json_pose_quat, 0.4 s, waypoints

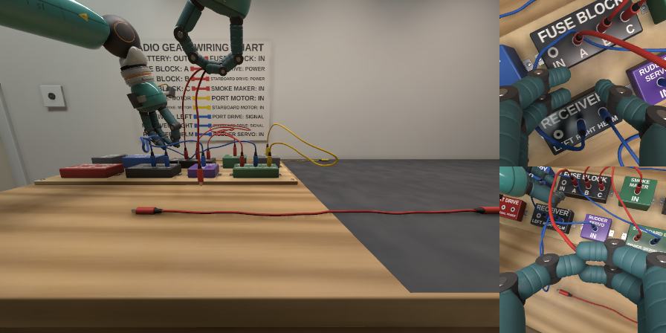R 533 79 230, 46 34 -82, 32 -92 -21, 0, tips 0 -7 129, 12 3 130, -12 3 131. L 649 218 90, 27 -22 -94, -49 -87 7, 22, tips 0 20 145, 12 -19 146, -12 -19 147. Base. Head 0 13. Camera 191 0 124, 98 0 -22, 0 -100 0
{"right": {"position": [0.533, 0.079, 0.230], "rotation": [0.144, -0.946, -0.130, -0.262], "gripper": 0.000, "thumb": [0.000, -0.007, 0.129], "index": [0.012, 0.003, 0.130], "middle": [-0.012, 0.003, 0.131]}, "left": {"position": [0.649, 0.218, 0.090], "rotation": [0.076, 0.954, -0.241, 0.162], "gripper": 0.022, "thumb": [0.000, 0.020, 0.145], "index": [0.012, -0.019, 0.146], "middle": [-0.012, -0.019, 0.147]}, "base": [0.000, 0.000, 0.000], "head": [0.000, 0.219]}

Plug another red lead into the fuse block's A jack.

{"right": {"thumb": [0.000, -0.003, 0.126], "index": [0.012, 0.001, 0.129], "middle": [-0.012, -0.001, 0.128]}, "left": {"position": [0.644, 0.231, 0.125], "rotation": [0.092, 0.950, -0.243, 0.171], "gripper": 0.026, "thumb": [0.000, 0.022, 0.145], "index": [0.012, -0.021, 0.146], "middle": [-0.012, -0.021, 0.147]}}
